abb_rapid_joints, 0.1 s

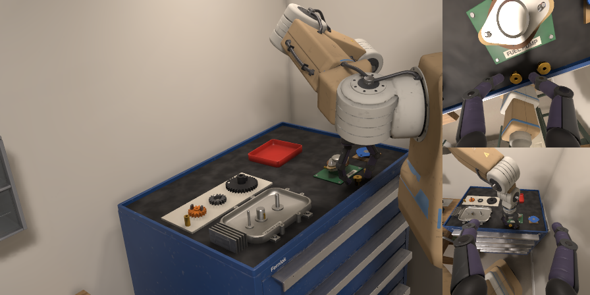R joints 156 9 -106 137 -34 -21 -90, 314 56 324, 57 65 -50, 75 -66 0, 126, tips 0 -74 146, 0 74 147. L joints 110 20 -126 96 -59 15 -78, 409 212 24, 0 0 -100, 45 -89 0, 44, tips 0 31 146, 0 -30 146. Torso joints 588. Base. Camera -777 462 634, 92 6 -39, 3 -99 -10
T_ROB_R: MoveAbsJ [156.3,9.4,-105.9,136.9,-34.3,-20.5,-90.0], vmax, fine, tool0;
T_ROB_R: g_MoveTo 126.1;
T_ROB_R: Set_thumb [0.0,-74.4,146.1];
T_ROB_R: Set_index [0.0,73.6,146.7];
T_ROB_L: MoveAbsJ [109.8,19.7,-126.1,96.5,-59.1,15.0,-77.9], vmax, fine, tool0;
T_ROB_L: g_MoveTo 43.9;
T_ROB_L: Set_thumb [0.0,30.6,146.1];
T_ROB_L: Set_index [0.0,-30.0,146.3];
Set_torso [588.5];
Set_base [0.0,0.0,0.0];

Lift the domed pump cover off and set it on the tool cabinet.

T_ROB_L: MoveAbsJ [110.8,20.1,-125.8,97.4,-59.5,15.0,-77.5], vmax, fine, tool0;
T_ROB_L: g_MoveTo 44.2;
T_ROB_L: Set_thumb [0.0,30.7,146.1];
T_ROB_L: Set_index [0.0,-30.1,146.2];
Set_base [0.0,0.3,0.0];
